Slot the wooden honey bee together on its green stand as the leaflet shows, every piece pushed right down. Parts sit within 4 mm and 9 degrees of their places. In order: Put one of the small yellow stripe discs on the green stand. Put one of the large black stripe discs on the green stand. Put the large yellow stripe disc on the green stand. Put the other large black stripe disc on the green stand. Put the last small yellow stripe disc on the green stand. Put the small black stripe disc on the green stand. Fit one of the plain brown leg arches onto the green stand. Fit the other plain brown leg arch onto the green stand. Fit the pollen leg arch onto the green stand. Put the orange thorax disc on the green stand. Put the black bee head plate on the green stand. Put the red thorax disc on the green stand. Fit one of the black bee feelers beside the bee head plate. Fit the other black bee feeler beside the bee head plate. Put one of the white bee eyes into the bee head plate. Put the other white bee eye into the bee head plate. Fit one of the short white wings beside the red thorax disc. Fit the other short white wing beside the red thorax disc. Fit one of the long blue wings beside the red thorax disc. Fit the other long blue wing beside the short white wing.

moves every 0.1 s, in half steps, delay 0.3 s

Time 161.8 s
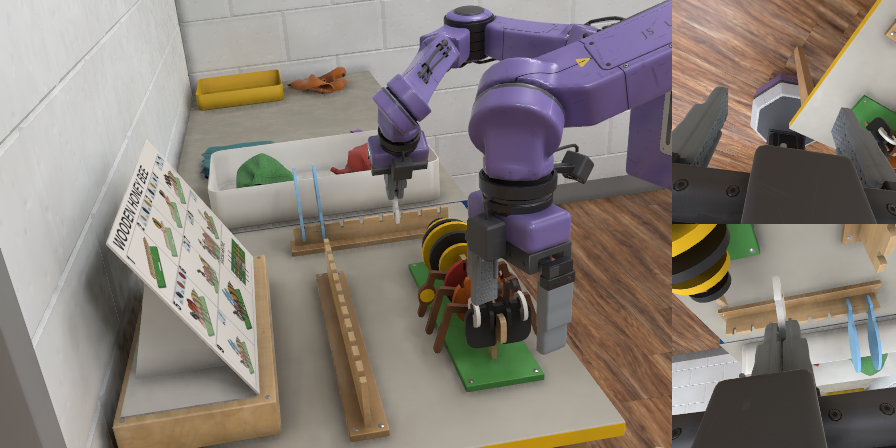C525 R515626542493588548401499487005e556568591 L535604401500600500457500590094e616528406

R567492380e458460395
R560494392e467464400
R551496407501502498500e475474409
R539498431e484484431
R527502453
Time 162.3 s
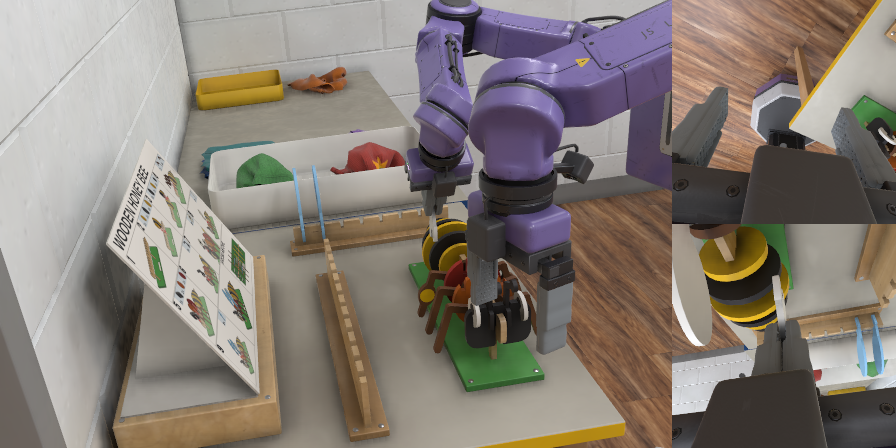C525 R529624517493587549401499487005e546560572 L535604401500600500457500590094e616528406

R517504472
R510506485
hold
hold
hold
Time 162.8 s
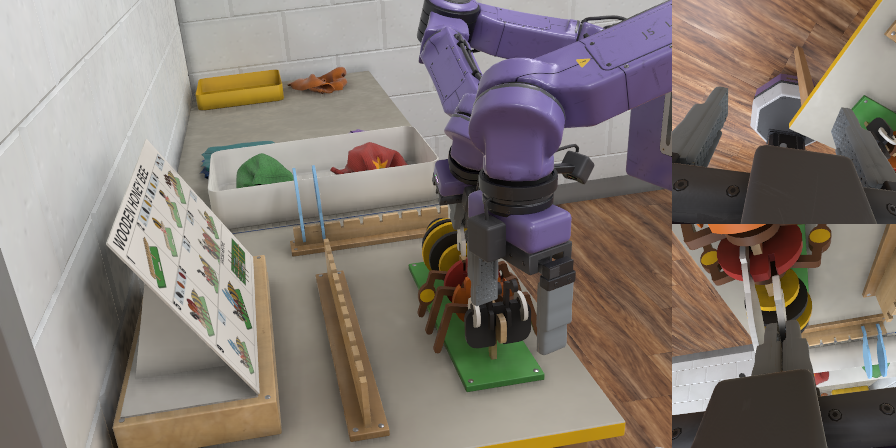C525 R537624503494587550401500488005e542556558 L535604401500600500457500590094e616528406

hold
R500508500499498502500
R497518500
R497530500
R499538502
R500540500
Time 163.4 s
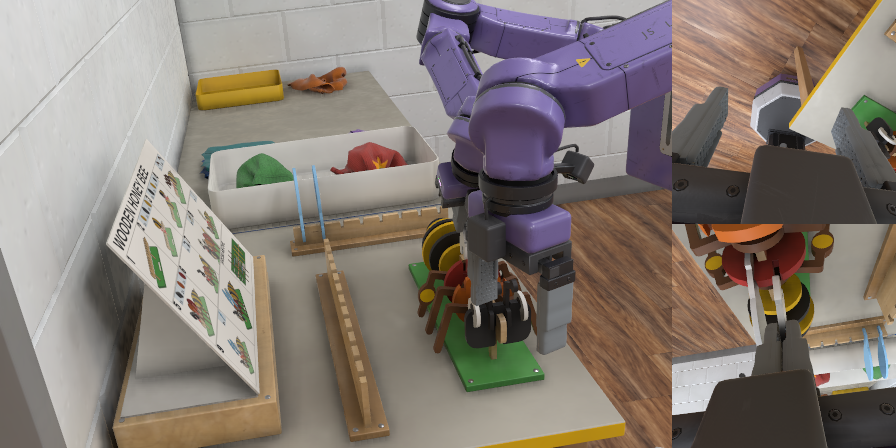C525 R538625502494587549401500488005e542556557 L535604401500600500457500590094e616528406

R500540500e493530499
R502540501
R500540500
R499538502
R499534502
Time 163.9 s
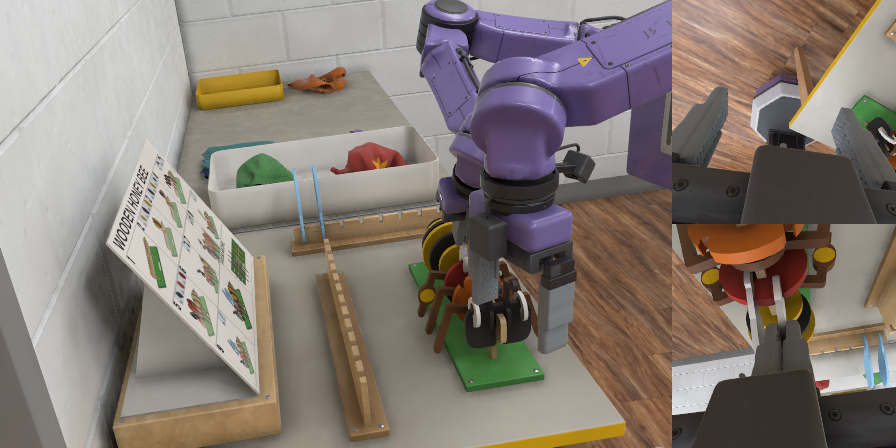C525 R538631502492587549401499487005e541560556 L535604401500600500457500590094e616528406

R500526503
hold
hold
hold
R500508503
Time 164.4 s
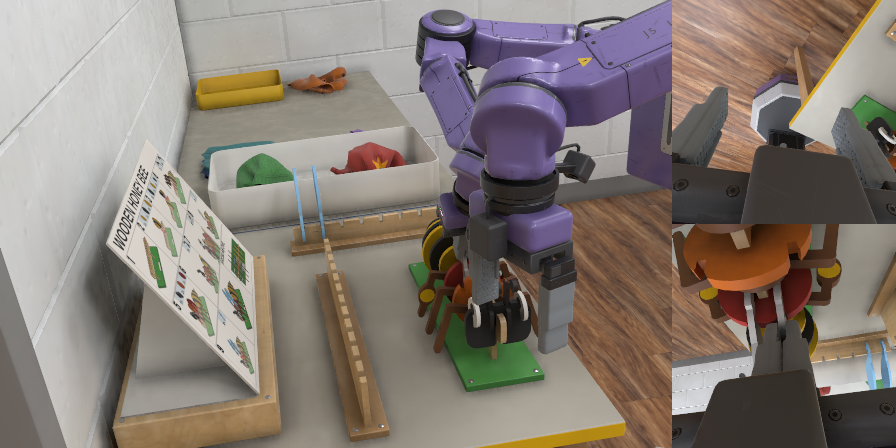C525 R538637502493587549401499487005e540564555 L535604401500600500457500590094e616528406

R500500503
R500498503
hold
hold
R500498500502500501510
R500498500502500501507
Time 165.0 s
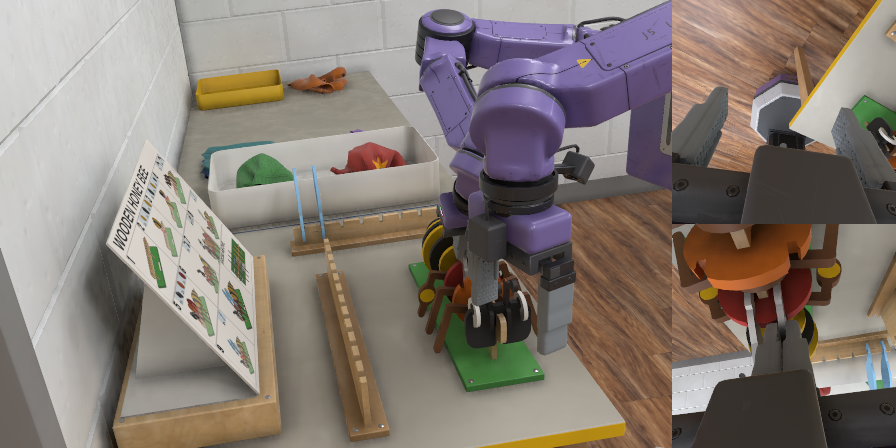C525 R538637502493587549401499487005e540564556 L535604401500600500457500590094e616528406

hold
hold
R500494500
R500464500e505480507
R499430502e510462513
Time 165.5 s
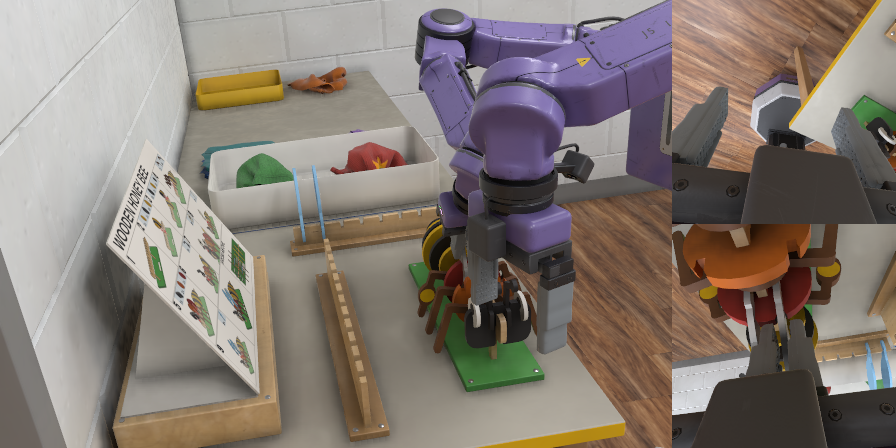C525 R537636502493587549401499487012e540563556 L535604401500600500457500590094e616528406

R494396511e518444522
R483386528
R462410557
R443448588498500499507
R429488609e530528600
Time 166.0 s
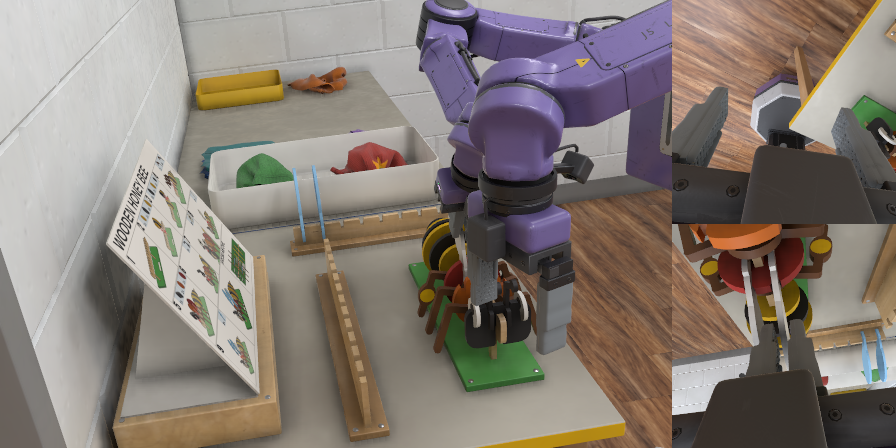C525 R537624503492587549401499487012e541558557 L535604401500600500457500590094e616528406

R423512620e531548599
R421524621e533558593
R423528620500500500500
R421528619
R423528620500500500500
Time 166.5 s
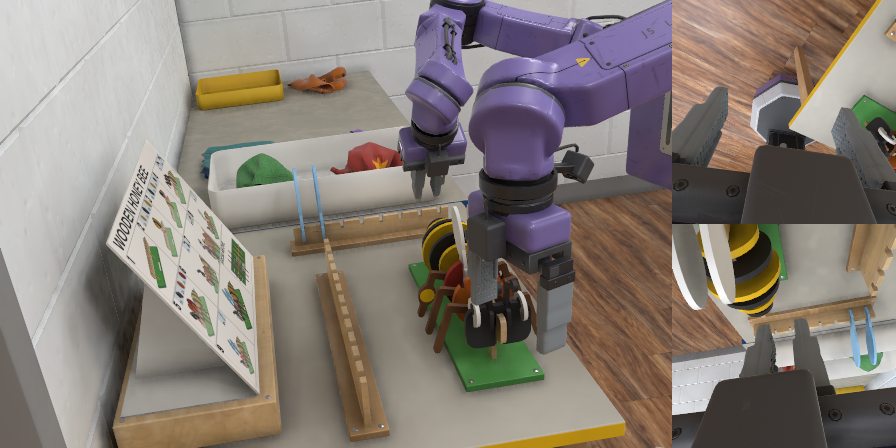C525 R524617522493588547401499487019e548557575 L535604401500600500457500590094e616528406

R421530621
R421530621
R420528620500500500500
R420528620
R420528620499500502500e518526522
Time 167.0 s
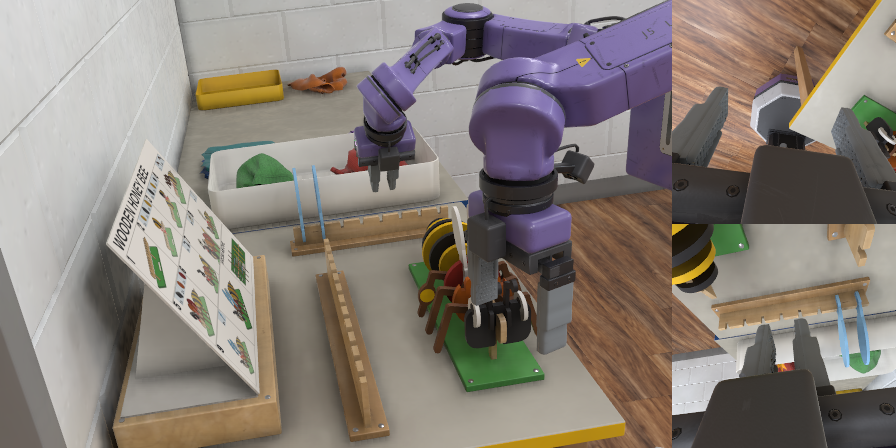C525 R507622547494588547401500487019e555567590 L535604401500600500457500590094e616528406

R420528620
R421532621
R422538617
R430558608
R438578591
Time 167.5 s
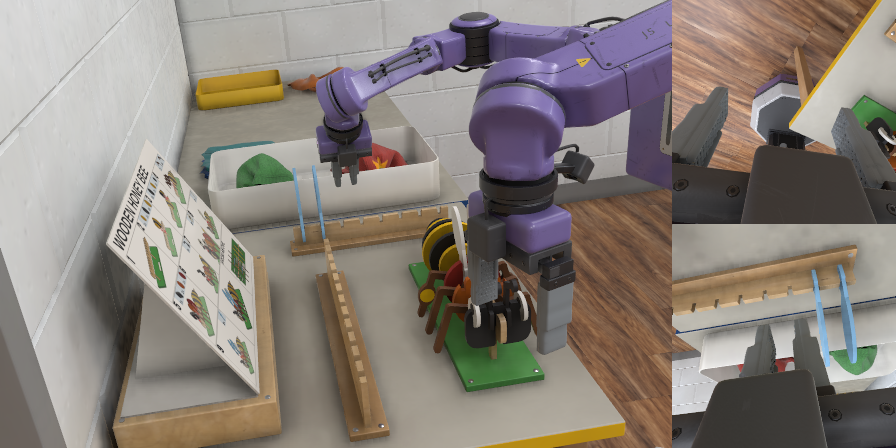C525 R490628571495589546401500488019e560573596 L535604401500600500457500590094e616528406

R457596563
R475600534
R490584513
R496562502499498502500
R500538500
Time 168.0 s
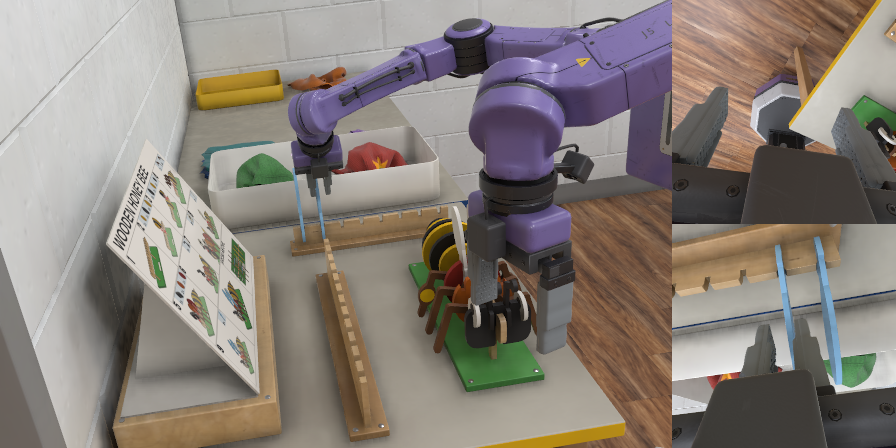C525 R478643590495589546401501488019e558575594 L535604401500600500457500590094e616528406

R501524498
hold
hold
hold
R500500500
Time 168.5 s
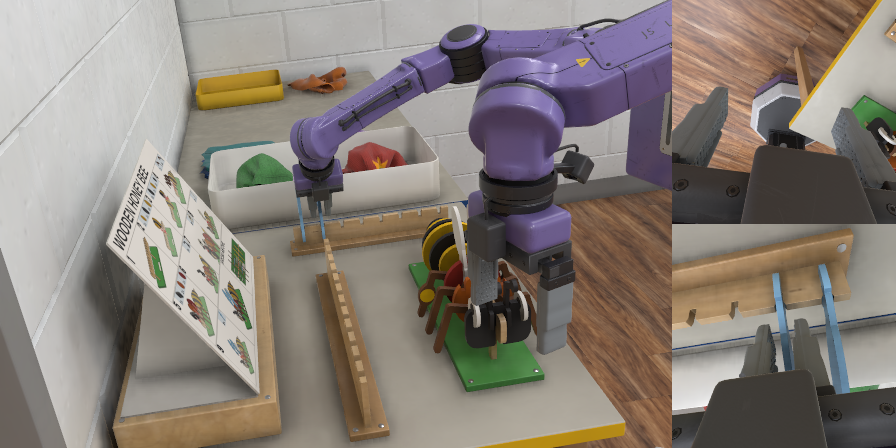C525 R477653591494589546401500487019e556578591 L535604401500600500457500590094e616528406

hold
hold
R500500500500500500481
hold
hold
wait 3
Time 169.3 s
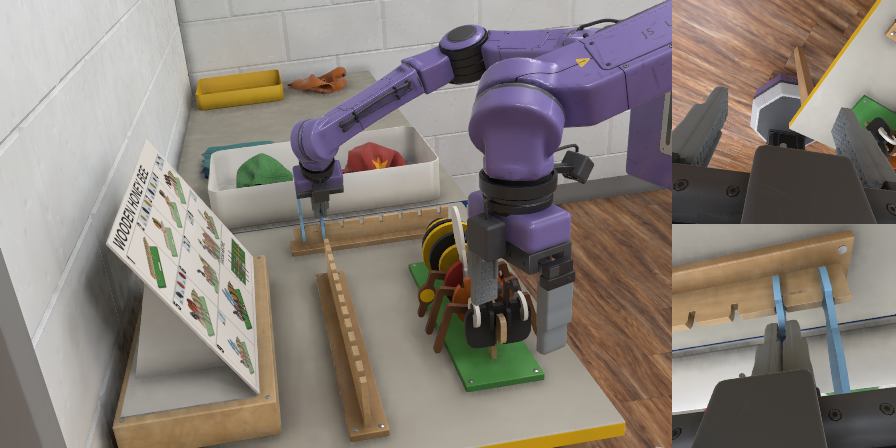C525 R477654591494589546401500487005e556578591 L535604401500600500457500590094e616528406

R500464500e507496508
R501428498e513490516
R505390491e519482521
R512374482
R530380455
R550400430
R567426405503502500500
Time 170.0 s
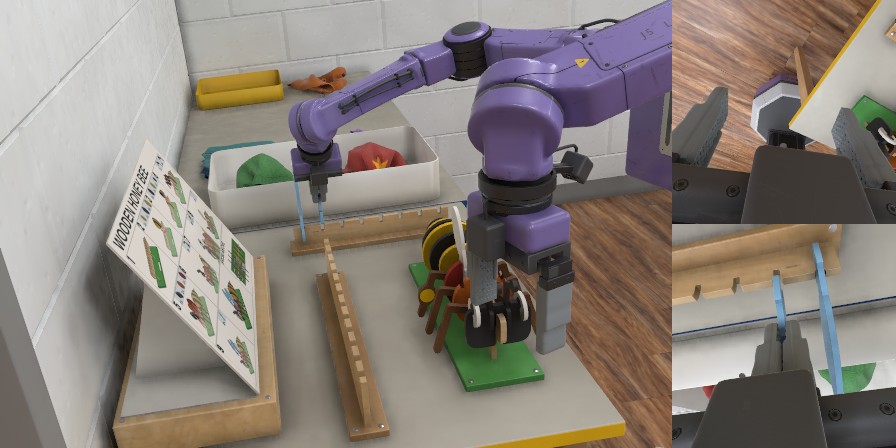C525 R477642590494589545401500487005e558577593 L535604401500600500457500590094e616528406

R576446394
R581458388
R584464385502500497500
R585466384
R583466382e479480478
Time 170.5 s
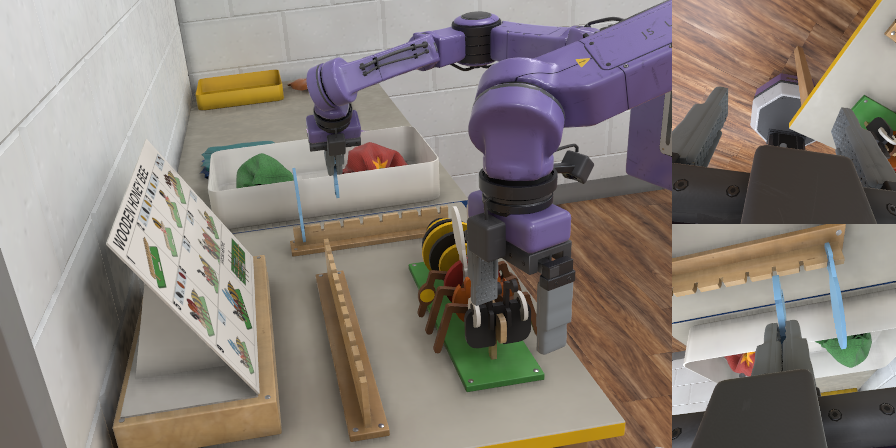C525 R489624574493588546401499488005e561572597 L535604401500600500457500590094e616528406

R583466382501500498500
R585468384
R585466384
R585466384501502498500
R585466384503502500500
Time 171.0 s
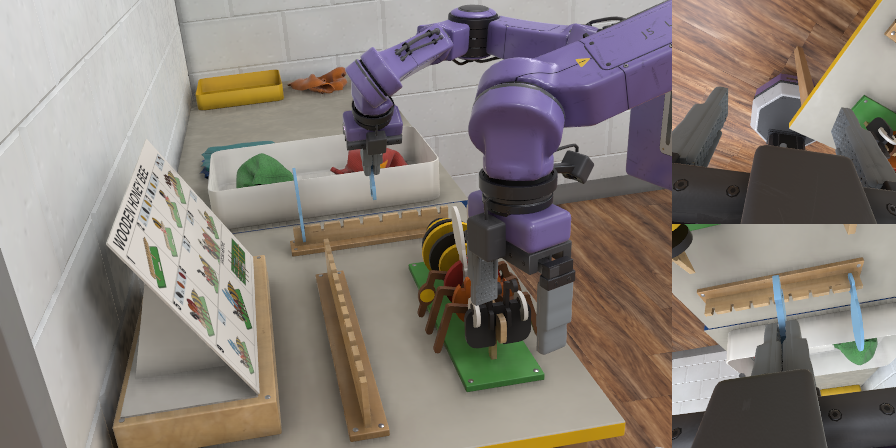C525 R506617550493588547401499487005e559569594 L535604401500600500457500590094e616528406

R585466384
R585466384
R585466384501500498500
R585466384
R585468384501500498500e487436390
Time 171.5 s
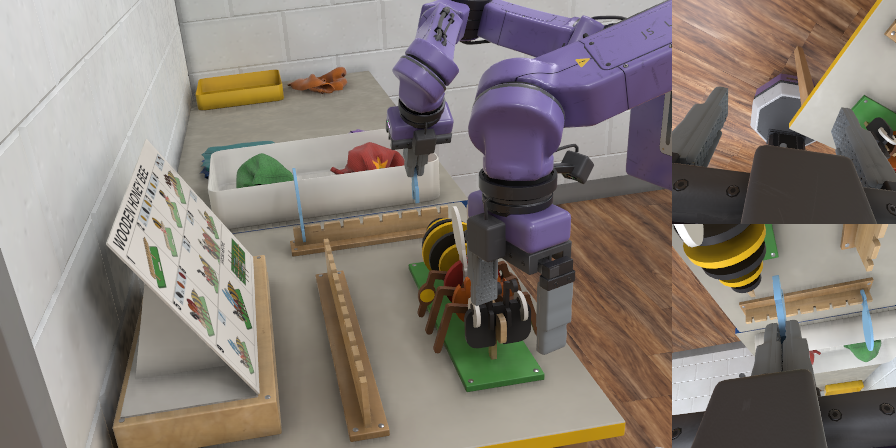C525 R524609526493587548401499487005e552556582 L535604401500600500457500590094e616528406

R586476382501502498500e490448384
R584492385e491464383
R571532404e484496395
R554574428e475530416
R532602456e468556444
